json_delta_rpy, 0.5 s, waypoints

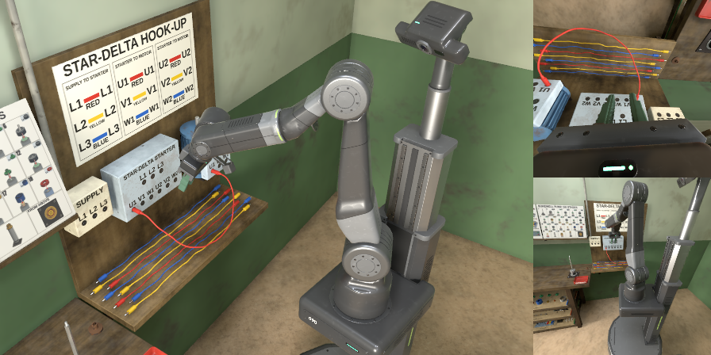R 231 -486 1075, 14 -41 -90, 94 34 -1, 26. Base. Camera 939 465 1903, -60 -56 -57, -68 73 0

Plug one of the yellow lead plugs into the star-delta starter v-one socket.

{"arm": {"position": {"x": 153.4, "y": 37.3, "z": -43.6}, "rotation": {"roll": 1.9, "pitch": 0.4, "yaw": 16.7}}, "base": {"forward": 0.0, "left": -0.1, "turn_left": 0.0}}
